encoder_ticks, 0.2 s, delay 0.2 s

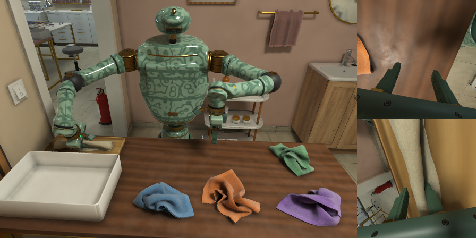R joints 87 51 -91 71 154 -142 -13, 444 -390 31, -58 0 -82, 82 0 -58, 31. L joints 93 47 -85 112 124 -113 11, 460 205 100, 0 0 -100, -100 1 0, 60. Torso joints 297. Base. Camera 1302 101 686, -86 -5 -51, -6 100 0
3033,2624,1008,2855,3803,436,1901,31,3111,2585,1086,3318,3463,758,2173,60,297,0,0,2048

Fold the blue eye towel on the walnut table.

3046,2612,998,2835,3819,419,1902,41,3113,2584,1085,3318,3464,757,2175,60,297,0,0,2048
